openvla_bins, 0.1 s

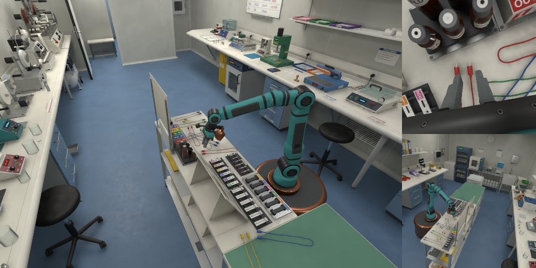R 23 72 1460, -27 82 50, -26 -57 78, 24. Camera 981, -1 -81 -59

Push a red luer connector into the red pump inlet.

128 135 133 128 130 129 56
